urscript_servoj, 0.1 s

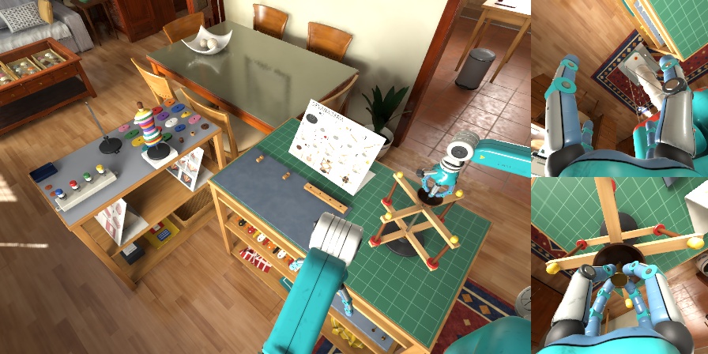R joints 26 110 -36 96 -71 79 -93, 338 -601 324, 0 0 -100, 7 -100 0, 19, tips 0 -15 123, 15 0 123, 0 17 123, -17 0 123. L joints 111 25 -65 74 -71 104 -13, 418 -12 492, 1 0 -100, 0 -100 0, 126, tips 0 73 123, 73 0 123, 0 -73 123, -73 0 123. Torso joints 557. Base. Camera 338 234 1133, 45 -48 -76, -75 -66 -2
servoj([0.4567, 1.9245, -0.6273, 1.6761, -1.2404, 1.3752, -1.6160]) # right
rq_move(217) # right
set_thumb([0.000, -0.015, 0.123]) # right
set_index([0.015, 0.000, 0.123]) # right
set_middle([0.000, 0.017, 0.123]) # right
set_ring([-0.017, 0.000, 0.123]) # right
servoj([1.9331, 0.4302, -1.1309, 1.2974, -1.2466, 1.8218, -0.2271]) # left
rq_move(0) # left
set_thumb([0.000, 0.073, 0.123]) # left
set_index([0.073, 0.000, 0.123]) # left
set_middle([0.000, -0.073, 0.123]) # left
set_ring([-0.073, 0.000, 0.123]) # left
set_torso([0.557])
set_base([0.000, 0.000, 0.0000])

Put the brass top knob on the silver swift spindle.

servoj([0.4534, 1.9228, -0.6302, 1.6760, -1.2425, 1.3692, -1.6166]) # right
rq_move(249) # right
set_thumb([-0.001, -0.003, 0.117]) # right
set_index([0.001, -0.001, 0.116]) # right
set_middle([-0.004, 0.001, 0.115]) # right
set_ring([0.003, -0.001, 0.112]) # right
